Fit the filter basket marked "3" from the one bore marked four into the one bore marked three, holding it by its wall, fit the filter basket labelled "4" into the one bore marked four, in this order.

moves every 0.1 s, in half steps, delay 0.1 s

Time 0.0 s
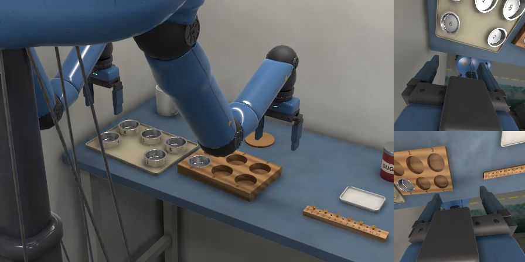C529 R551716622500600500585500447094e510672555 L432716672500600500585500447094e405680601

hold
R500504500 L500504500
R500518500e500518500 L500518500e500518500
R500534500e500536500 L500534500e500536500
R500546500e499544498 L500546500e499544498
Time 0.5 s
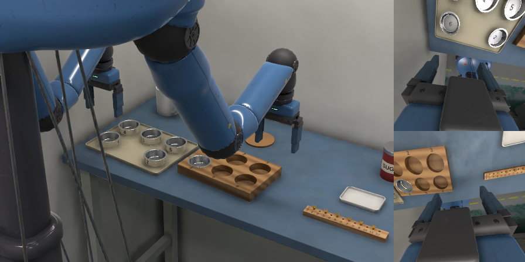C529 R551721622500600500585500447094e510676554 L432721672500600500585500447094e405684600

R500550500e499542498 L500548500e499542498
R500544500e499542498 L500544500e499540498
R499538498e500540500 L500540500e500540500
R499536498e500540500 L499538498e500540500
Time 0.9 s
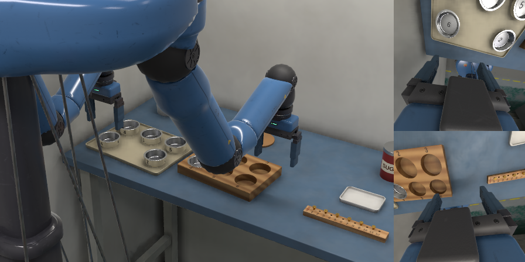C529 R551731622500600500585500447094e510685554 L432731673500600500585500447094e405694600

R500530500e501540502 L499530498e501540502
R500516500e501526502 L500514500e501528504
hold
hold
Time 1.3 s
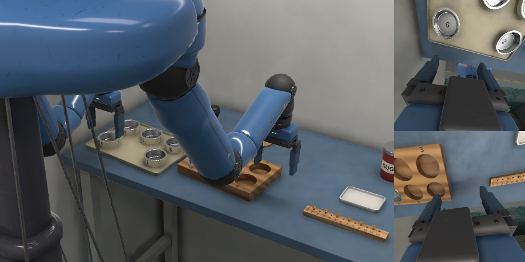C529 R551735622500600500585500447094e510691555 L432735673500600500585500447094e405699601

hold
hold
R482502510500500500488
R462504525500500500462
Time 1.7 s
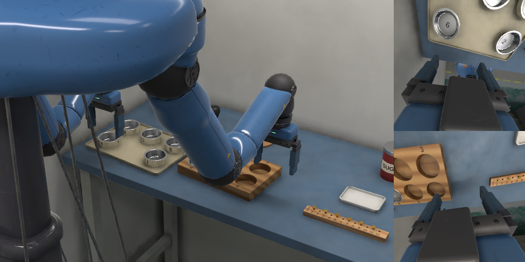C529 R550735623500600500584500446094e510691555 L432735672500600500585500447094e405699601

R444506536
R432508542500500500460
R419510550500500500460
R412512555500500500460
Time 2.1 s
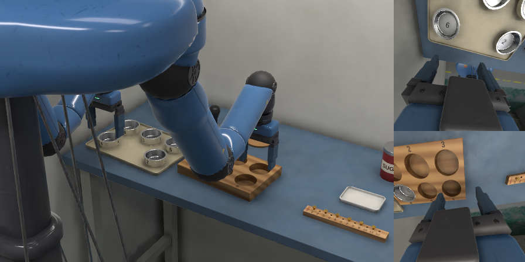C529 R535737632500600500585500447061e504689559 L432735672500600500585500447094e405699601

R410516555500500500460
R414520554501500502472
R423522547503500501500
R435524539
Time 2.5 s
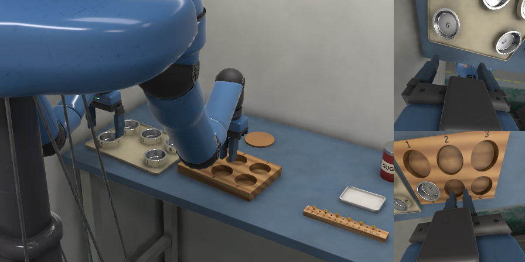C529 R516741645500600500584500446019e498686567 L432735672500600500585500447094e405699601

R451522530
R465520523
R477516513
R488512508
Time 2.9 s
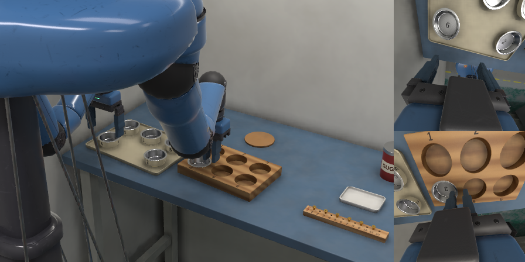C529 R508746650500600500584500446019e495683571 L432735672500600500585500447094e405699601

R493508504
R496504501500500500500
R498500501
hold
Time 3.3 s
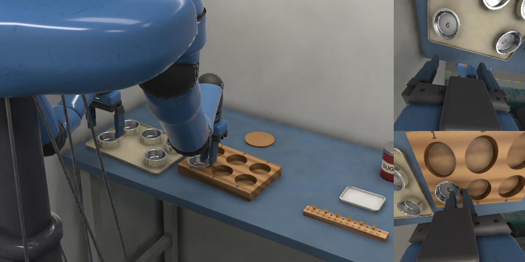C529 R507747651500600500584500446019e494682572 L432735672500600500585500447094e405699601

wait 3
R500502500
R500506500
R500510500
R500512500
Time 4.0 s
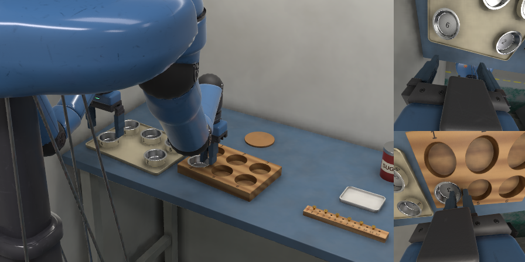C529 R507748651500600500584500446019e494682572 L432735672500600500585500447094e405699601

R500510500
R500510500
R500510500
R500510500
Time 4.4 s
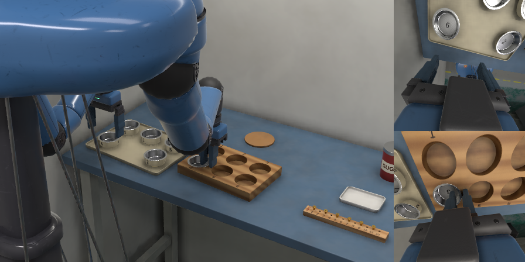C529 R507751651500600500584500446019e494681573 L432735672500600500585500447094e405699601

R500514500
R500500500
hold
hold
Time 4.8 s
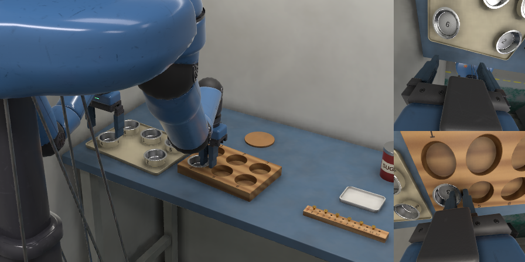C529 R507751651500600500584500446019e494682573 L432735672500600500585500447094e405699601

hold
hold
hold
R500500500500500500481
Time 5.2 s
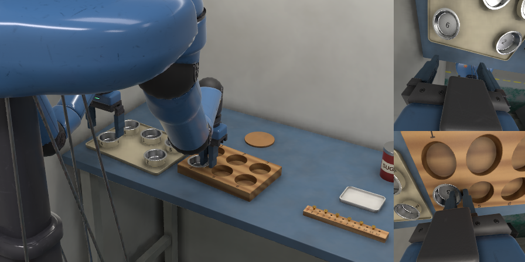C529 R507751651500600500584500446019e494682573 L432735672500600500585500447094e405699601

hold
hold
hold
hold
hold
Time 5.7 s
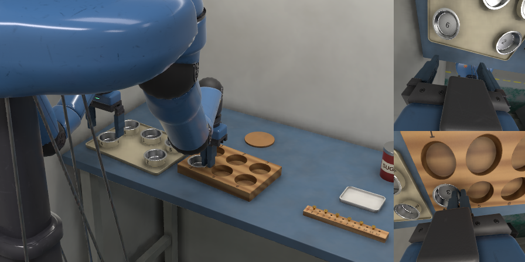C529 R507751651500600500584500446008e494682573 L432735672500600500585500447094e405699601

R500496500
R500488500
R500476500
R500464500
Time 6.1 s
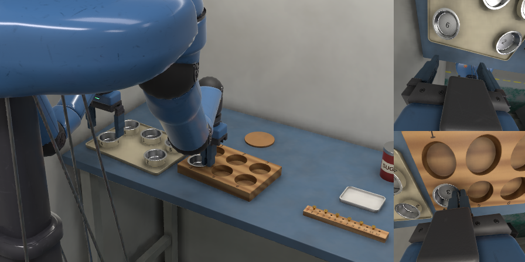C529 R507749651500600500584500446008e494682572 L432735672500600500585500447094e405699601

R508456498
R527460494
R551470490
R575484485497500497500
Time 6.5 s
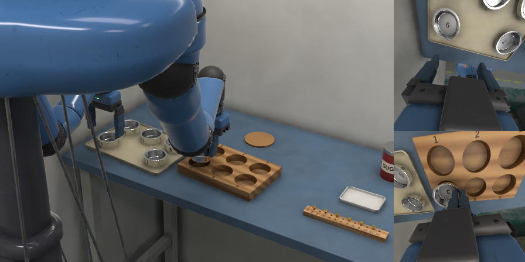C529 R509741650500600500584500447008e495682571 L432735672500600500585500447094e405699601

R591492482496500493500
R599498482495500491500
R599500482495500489500
R591500482495500489500
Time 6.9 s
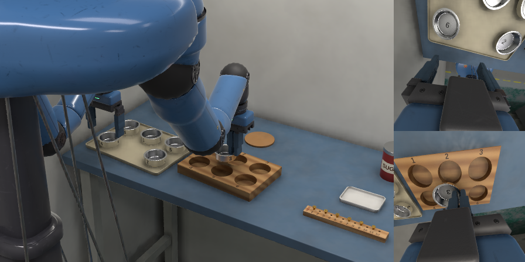C529 R531739646505600497584494447008e505680572 L432735672500600500585500447094e405699601

R575500485493500490500
R559502488493500490500
R541506491495500489500
R525508494498500492500
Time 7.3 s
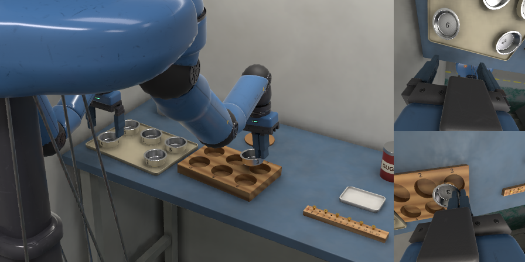C529 R547740642512599491584485447008e510676574 L432735672500600500585500447094e405699601

R513506496499500496500
R506504498
R502502499
hold
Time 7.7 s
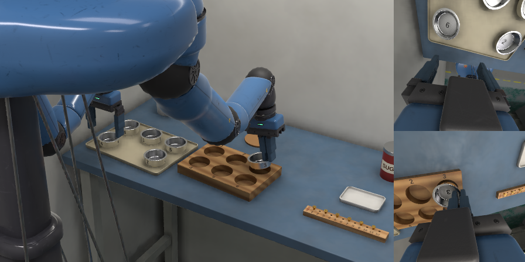C529 R550741642515598491583482447008e510676574 L432735672500600500585500447094e405699601

hold
hold
R500500500
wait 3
R499502498
R499508498
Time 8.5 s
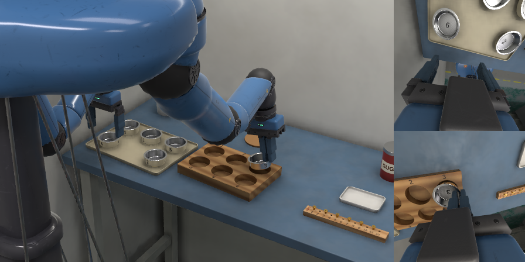C529 R550742642515598491583482447008e510676574 L432735672500600500585500447094e405699601

R499510498
R498508501
R496508501
R497508503501500502500
